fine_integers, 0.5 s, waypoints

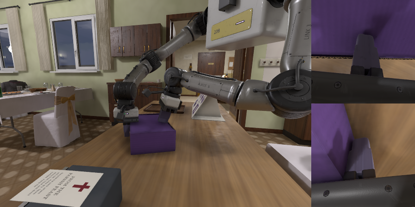R 525 -57 32, 0 0 -100, 99 -16 0, 0. L 385 -3 90, 23 -18 -96, -20 -97 14, 0. Base. Camera 614 524 262, -34 -92 -18, -94 35 0
52473,-5711,3195,23952,20318,92,0,38538,-296,8993,29448,-2663,3689,0,0,0,0

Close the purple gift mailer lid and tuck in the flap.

52422,-7031,9377,23893,20387,80,29,39419,3553,13625,29724,-1881,3577,4000,-7,-2,0
